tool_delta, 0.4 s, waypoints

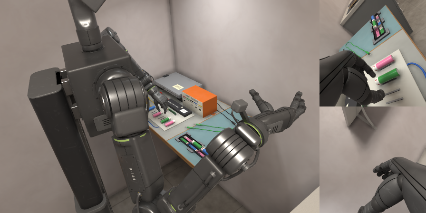R 233 303 489, 26 -13 96, 96 9 -25, 81, tips 13 -10 103, 18 89 104, 3 90 105, -11 90 102, -24 88 86. L -79 741 1150, 7 100 3, -76 3 65, 17, tips 13 -18 104, 13 -60 105, 5 -37 62, -8 -34 55, -18 -33 49. Base. Camera 805, -7 52 85, 99 12 0

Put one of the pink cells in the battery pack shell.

R500500500 L485556521500485532499t500499500i500500500m500500499r500500500l500500500 B500500500
